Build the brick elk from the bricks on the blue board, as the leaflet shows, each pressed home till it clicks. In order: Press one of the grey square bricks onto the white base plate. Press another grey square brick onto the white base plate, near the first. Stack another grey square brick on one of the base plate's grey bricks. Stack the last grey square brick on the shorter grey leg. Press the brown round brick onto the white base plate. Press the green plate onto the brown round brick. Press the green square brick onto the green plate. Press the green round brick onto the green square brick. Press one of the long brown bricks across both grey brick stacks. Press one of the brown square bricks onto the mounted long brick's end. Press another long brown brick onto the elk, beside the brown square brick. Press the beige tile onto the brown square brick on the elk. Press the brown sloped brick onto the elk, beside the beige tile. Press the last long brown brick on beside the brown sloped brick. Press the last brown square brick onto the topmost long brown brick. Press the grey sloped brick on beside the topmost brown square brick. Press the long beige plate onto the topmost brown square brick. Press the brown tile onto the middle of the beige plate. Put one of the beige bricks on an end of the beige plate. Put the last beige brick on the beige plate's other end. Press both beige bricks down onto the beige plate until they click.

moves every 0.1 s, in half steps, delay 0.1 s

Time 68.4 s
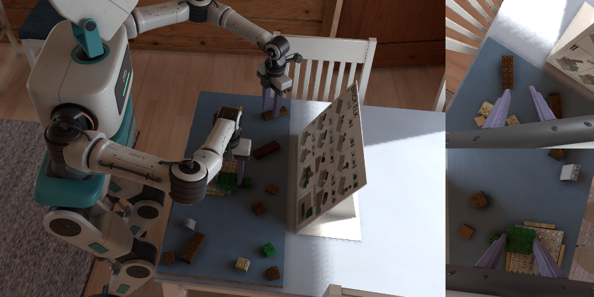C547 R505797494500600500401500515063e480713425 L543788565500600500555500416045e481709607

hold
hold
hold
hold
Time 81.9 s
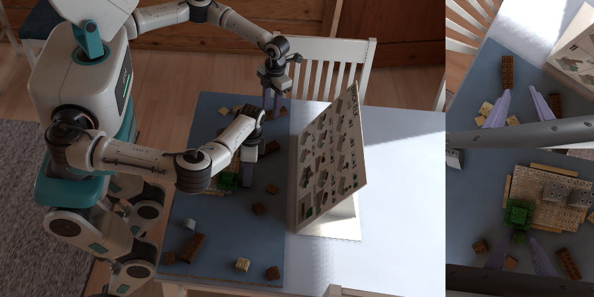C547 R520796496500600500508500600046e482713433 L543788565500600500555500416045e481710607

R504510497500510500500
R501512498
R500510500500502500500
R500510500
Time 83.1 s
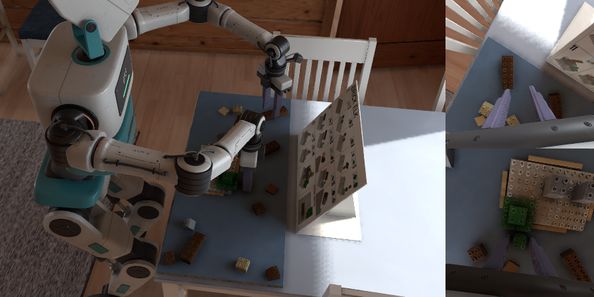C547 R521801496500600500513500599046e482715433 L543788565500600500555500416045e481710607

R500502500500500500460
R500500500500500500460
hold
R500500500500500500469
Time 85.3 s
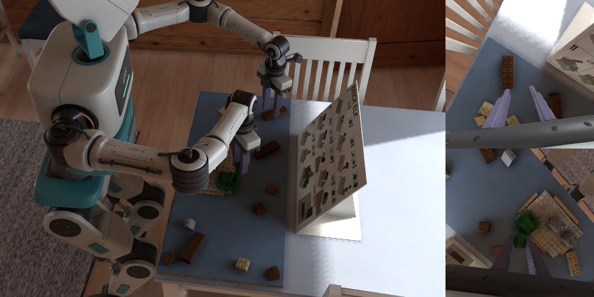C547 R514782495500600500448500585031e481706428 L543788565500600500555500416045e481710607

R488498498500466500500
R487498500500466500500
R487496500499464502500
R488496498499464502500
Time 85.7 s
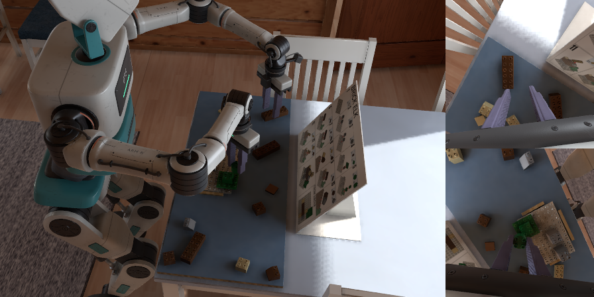C547 R510782495500600500424500566031e481706426 L543788565500600500555500416045e481710607

R487498500500466500500
R487498500500466500500
R488496501500464500500
R488496501500464500500
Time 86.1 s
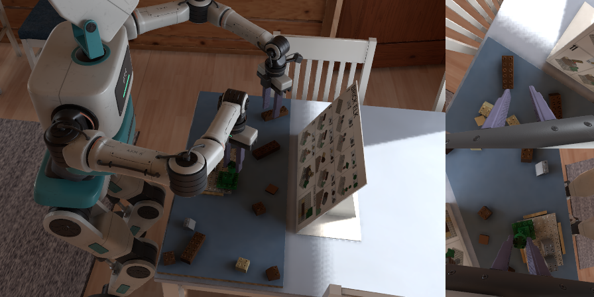C547 R508781495500600500410500543031e480706425 L543788565500600500555500416045e481710607

R488498498500466500500
R489500499500470500500
R491506500500474500500
R493516501500482500500
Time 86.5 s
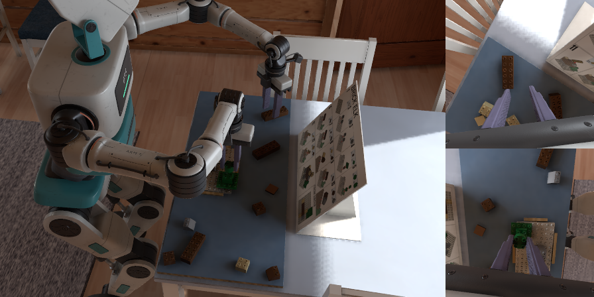C547 R505781495500600500402500521031e480706424 L543788565500600500555500416045e481710607

R494522499499490502500e499504497
R498520499500494500500
R500516500
hold
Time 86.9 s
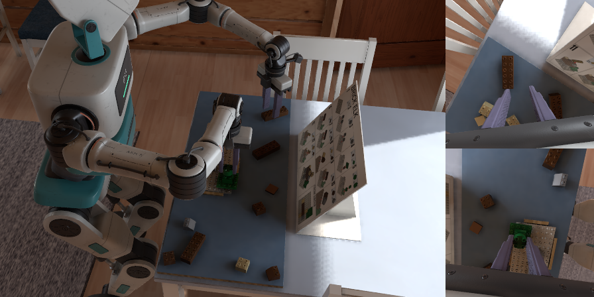C547 R505785494500600500401500515031e480707424 L543788565500600500555500416045e481710607

hold
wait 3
R500504500
R500508500
R500510500
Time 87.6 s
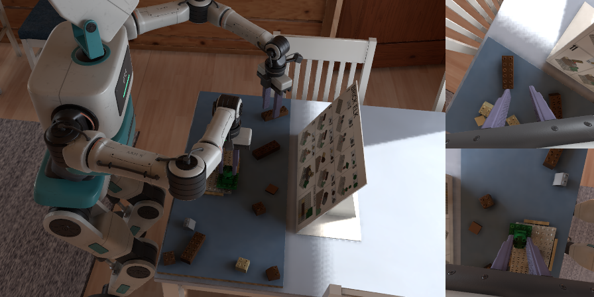C547 R505786494500600500401500515031e480708424 L543788565500600500555500416045e481710607

R500508500
R500506500
R500506500
R500508500
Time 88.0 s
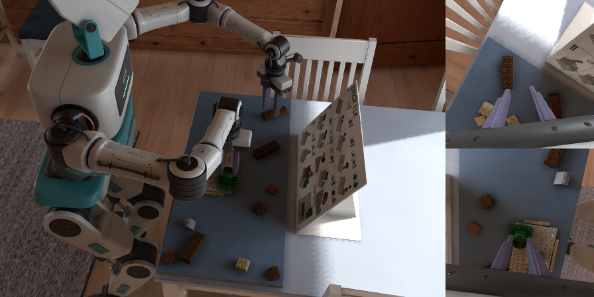C547 R505788494500600500401500515031e480709424 L543788565500600500555500416045e481710607

R500512500
R500516500
R500520500
hold
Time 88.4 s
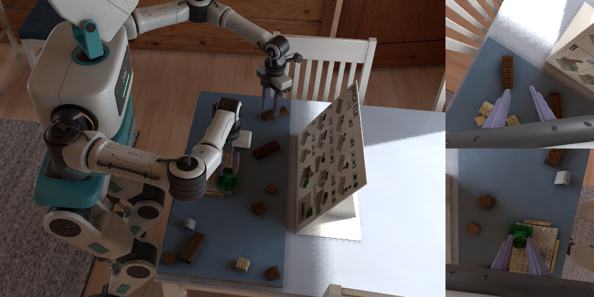C547 R505789494500600500401500515031e480709425 L543788565500600500555500416045e481710607

hold
hold
R500508500
R500502500500500500516
hold
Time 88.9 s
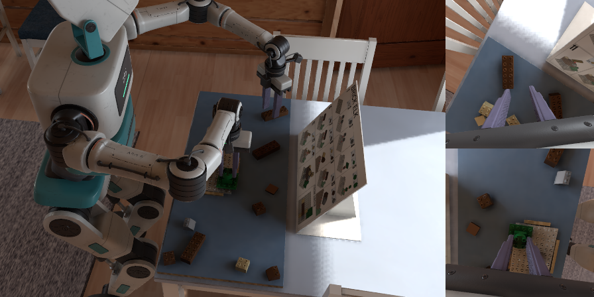C547 R505789494500600500401500515031e480709425 L543788565500600500555500416045e481710607

hold
hold
hold
hold
R500484500 L499502486
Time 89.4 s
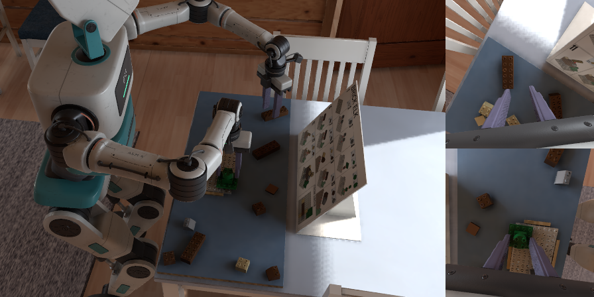C547 R505789495500600500401500515047e480709425 L543788565500600500555500416045e481710607

R502468496 L495502468
R508460489500494500500 L491504445
R514462478502488501500 L488506425
R526476460500480500500 L486508408
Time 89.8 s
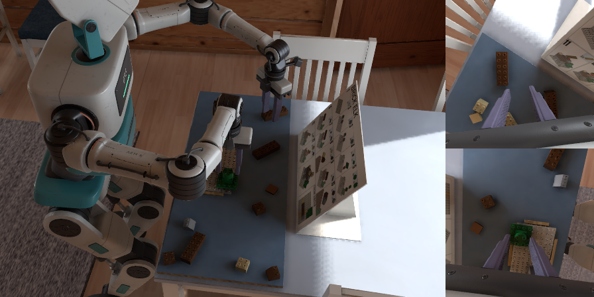C547 R505783494500600500401500514047e479707424 L542788559500600500555500416045e483710603

R537492445500472500500 L486508404
R544502435500468500500 L487508411
R547506430499464502500 L490512426
R548506428498464499500 L493520451
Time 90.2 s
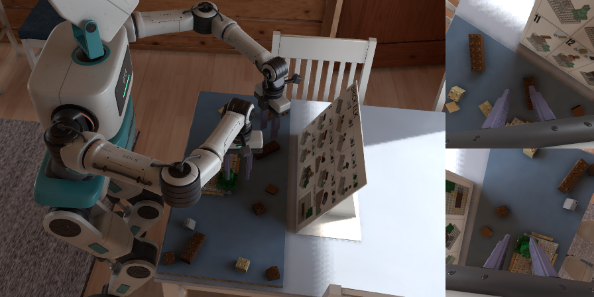C547 R513780483500600500400500494047e476706417 L539790539500600500555500416045e487711591

R547508430498464499500 L496528473
R542508439500468500500 L499524490
R536512447500472500500 L499516497
R525520463498480499500
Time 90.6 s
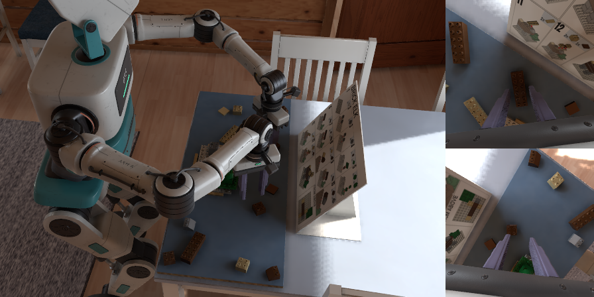C547 R524782466499600500406500466047e473708411 L538795531500600500555500416045e488714586

R514528478498488499500 L500502500
R507524490
R504516497
R500508500
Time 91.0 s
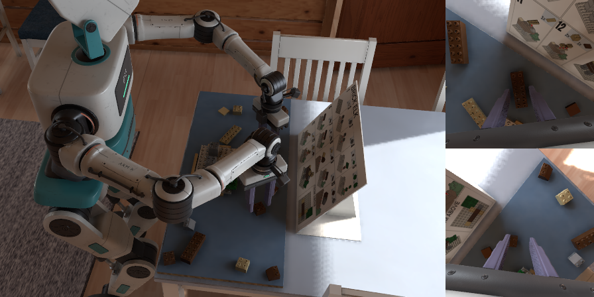C547 R527787462500600500409500459047e473710411 L538796531500600500555500416045e488714586

hold
hold
R500500500
L499504502
L499510502
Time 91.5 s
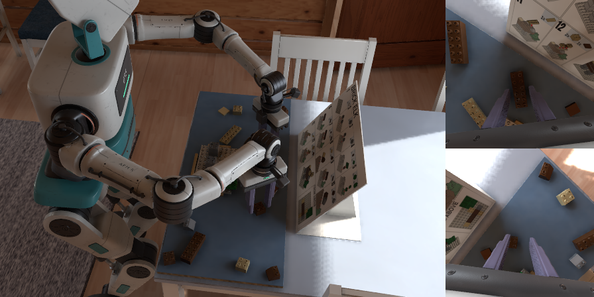C547 R527788462500600500409500459047e473710411 L538796531500600500555500416045e488714586

L499512502
L500510500
L500510500
L500512500
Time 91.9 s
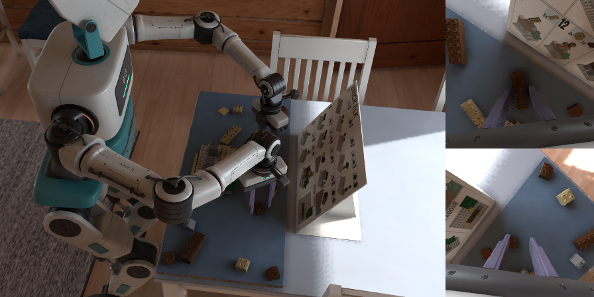C547 R527788462500600500409500459047e473710411 L538798532500600500555500416045e488716585

L500512500
L500510500
L500508500
L500506500
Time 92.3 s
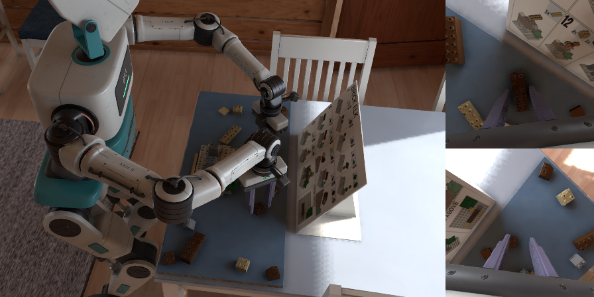C547 R527788462500600500409500459047e473710411 L538800532500600500555500416045e488717585

L500504500
L500504500
hold
L498500499500500500460
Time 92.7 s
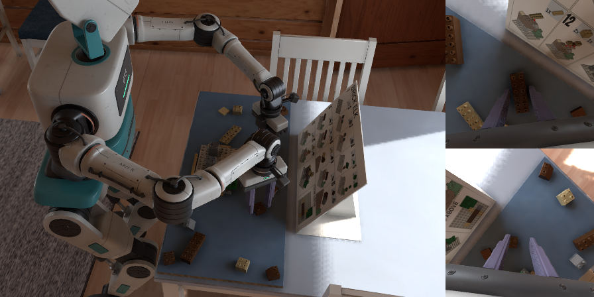C547 R527788462500600500409500459047e473710411 L538801532500600500555500416045e488717585

L498500499500500500460
L500500500500500500460
hold
hold
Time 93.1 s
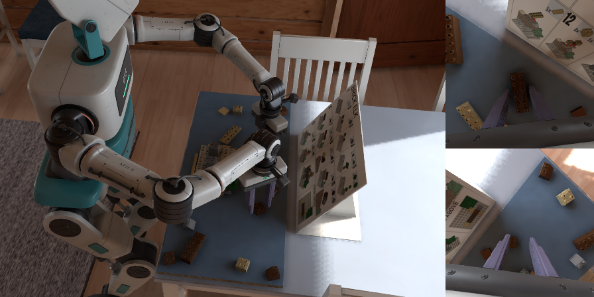C547 R527788462500600500409500459047e473710411 L538801532500600500555500416045e488717585

L500500500500500500469
hold
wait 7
L498486499500498500500
L496470498500496500500
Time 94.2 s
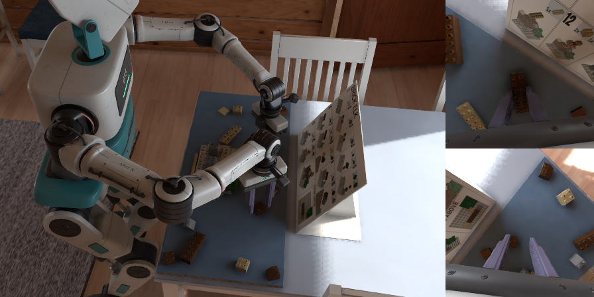C547 R527788462500600500409500459047e473710411 L538800532500600500555500417030e488717585

L484462496500492500500
L469464494499484502500
L453470490501476503500
L443476487502470501500
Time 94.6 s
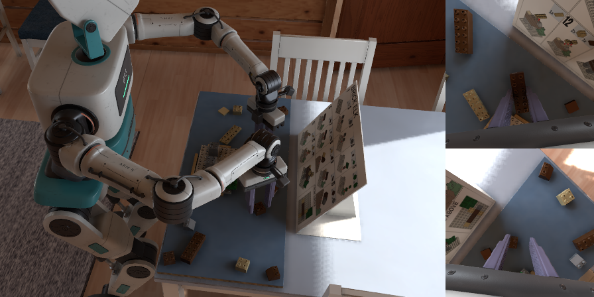C547 R527788462500600500409500459047e473710411 L533794530500600500562500422030e487714588

L438480484500466500500
L435480485499466502500e497480519
L435480485499466502500
L435480485500464500500
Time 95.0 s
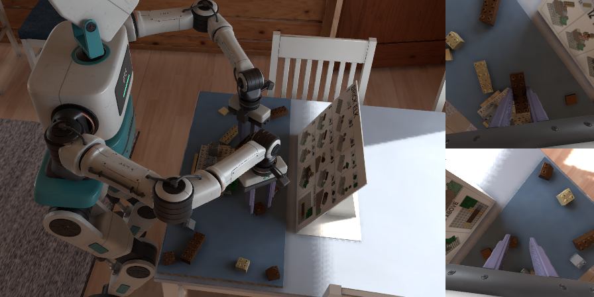C547 R527788462500600500409500459047e473710411 L518788527500600500582500442030e486708594

L433480484501464503500
L435480485501466503500
L437484486499466502500
L440486485500466500500
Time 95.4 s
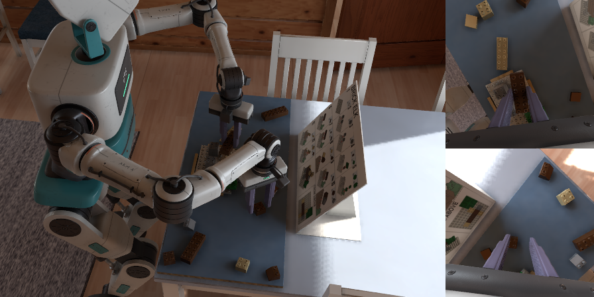C547 R527788462500600500409500459047e473710411 L505785524500600500593500462030e485706595

L446490487500472500500
L456498490499478502500
L470512493499484502500
L482522495501490503500
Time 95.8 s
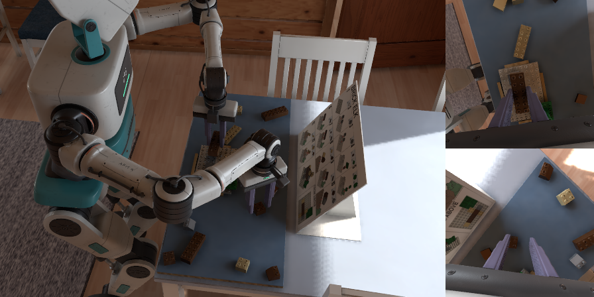C547 R527788462500600500409500459047e473710411 L494783521500600500598500482030e485705595

L490520497502494501500
L496514498
hold
L500502500
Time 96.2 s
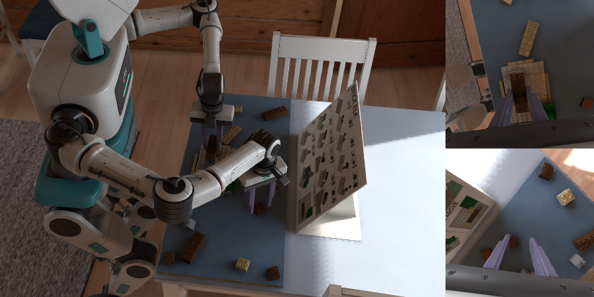C547 R527788462500600500409500459047e473710411 L492787521500600501599500485030e486707594

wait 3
L500504500
L498508499e500494500
Re501494498 L498510499e500496500
L500508500
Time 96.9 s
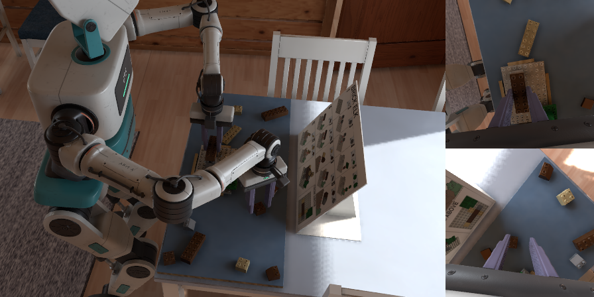C547 R527788462500600500409500459047e473710411 L492788521500600500599500485030e486707594

hold
L500506500
L501508498
L500512500
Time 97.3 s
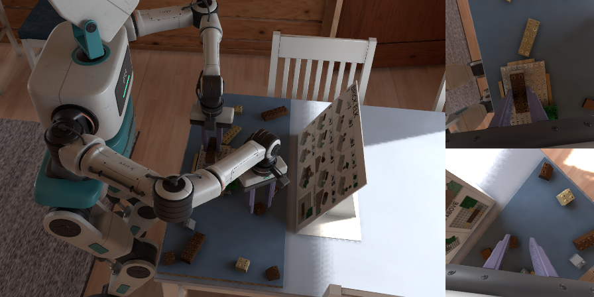C547 R527788462500600500409500459047e473709411 L492789521500600500599500485030e486707594

L500520500
L500526500
hold
hold
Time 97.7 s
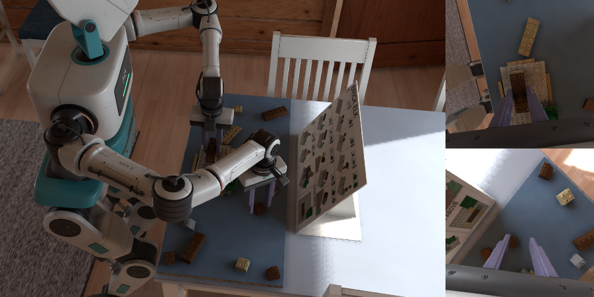C547 R527788462500600500409500459047e473709411 L492790520500600501599500485030e486708593

L500512500
L500504500500500500515
L500502500
hold
hold
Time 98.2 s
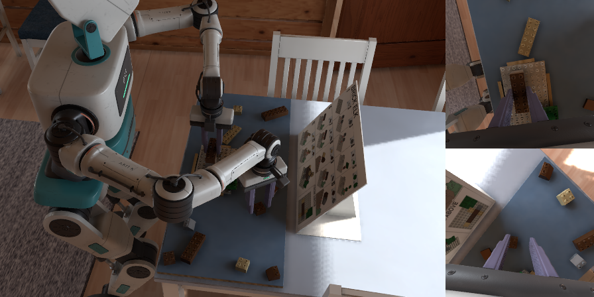C547 R527788462500600500409500459047e473709411 L492790520500600501599500485045e486708593

hold
hold
R501504510 L500484500
R504508522 L501468503
R506518535 L502460513499504502500
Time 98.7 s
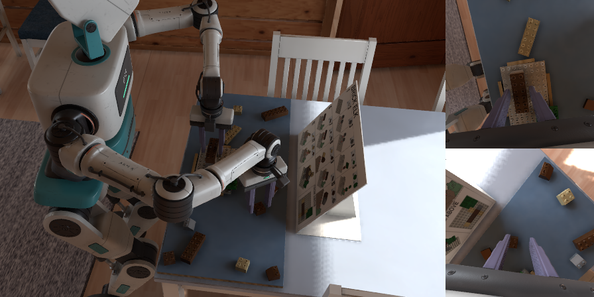C547 R527788463500600500409500459047e473709411 L492789520500600501599500485045e486707594

R506524540 L505462528499508502496
R504528527 L512476554500514500500
R502526513 L516490575500520500500
R502520505 L519498590500526500500
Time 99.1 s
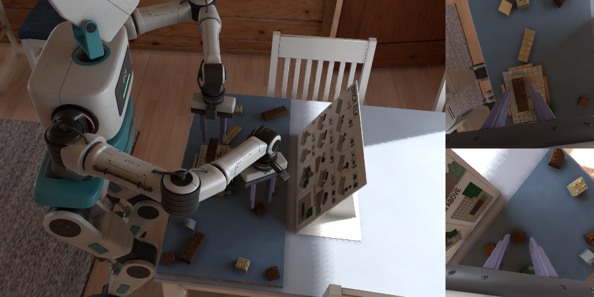C547 R528793470500600499409499459047e477713418 L494782529500600500597500477045e482704605

R501512503 L521502600500528500500
R500506500 L521502605500528500500
L522502603502528501500e447500573
L522502603503528499500e445496563
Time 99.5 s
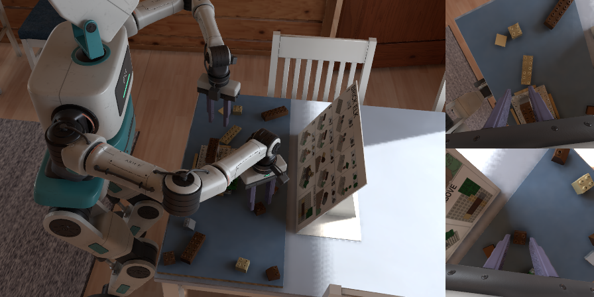C547 R528796470500600500409500459047e477714418 L498782548500600499592500460041e473705619

L522502603503528499500
L522502603502530501500
L524500599500528500500
L518504589500524500500
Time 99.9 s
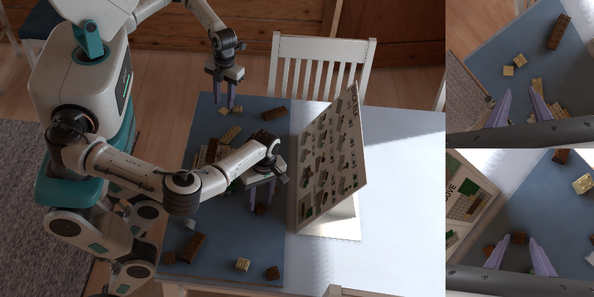C547 R528796470500600500409500459047e477713418 L503782571500600500581500441041e461705632

L516508575503522499500
L512518550503516499500
L506526526
L503524511500502500500
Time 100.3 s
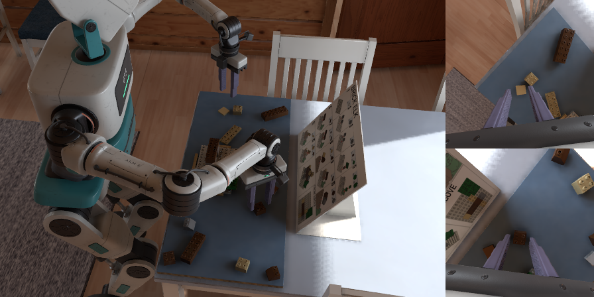C547 R528796470500600500409500459047e477713418 L506784587500600500570500429041e452707638

L502516505
L499508502
hold
hold
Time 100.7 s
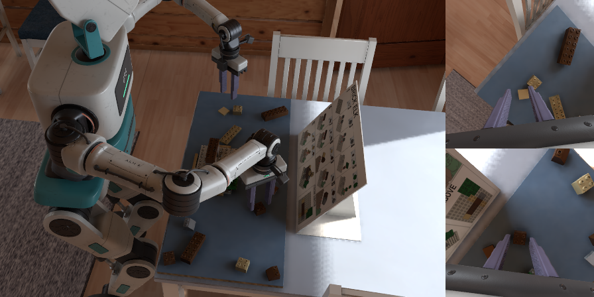C547 R528796470500600500409500459047e477713418 L506788588500600500570500428041e452708639

hold
R500504500500498500500
R500508500
R500512500
R502512501
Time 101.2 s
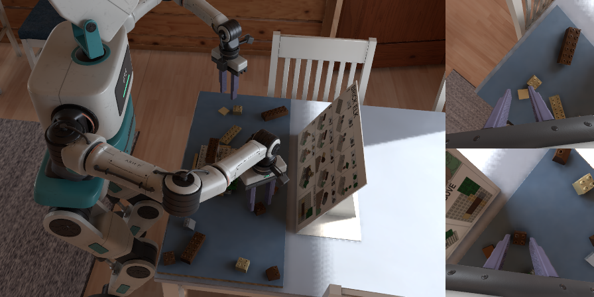C547 R528797470500600500409500458047e477714418 L506788588500600500570500428041e452708639

R500512500
R500510500
R501510498
R501510498
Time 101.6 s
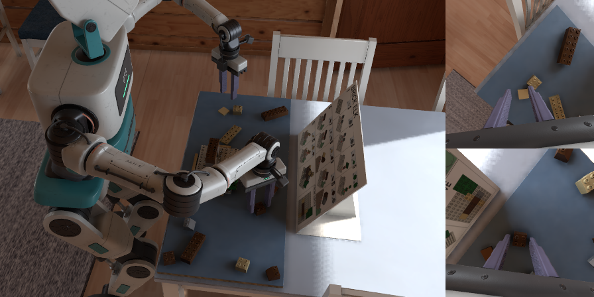C547 R528799470500600500409500458047e477715418 L506788588500600500570500428041e452708639

R500510500
R499506502
R500504500
hold
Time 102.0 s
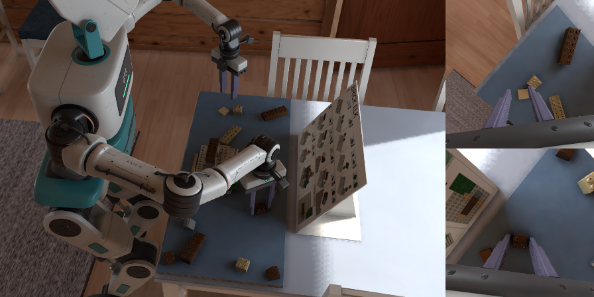C547 R528801470500600500409500458047e477716419 L506788588500600500570500428041e452708639

R500502500
R499502502500500500460
R499500502500500500460
R500500500500498500460
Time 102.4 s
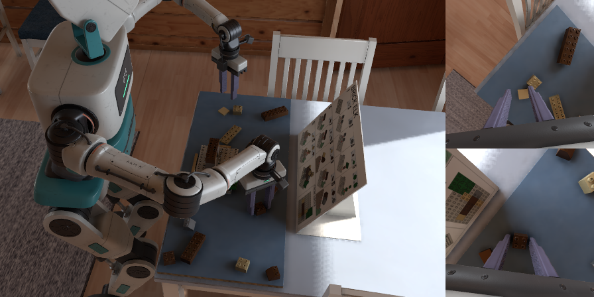C547 R528801470500600500409500458047e477716419 L506788588500600500570500428041e452708639

hold
hold
R500500500500502500469
hold
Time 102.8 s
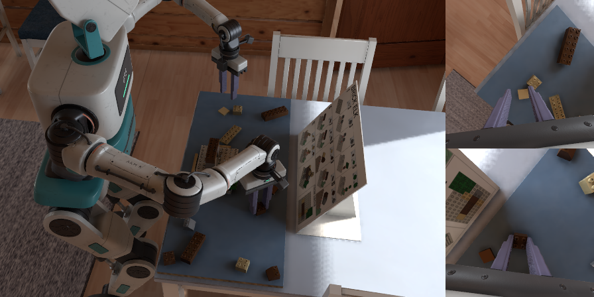C547 R528801470500600500409500458031e477716419 L506788588500600500570500428041e452708639

hold
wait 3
R499486502
R497470505
R490452519500504500500
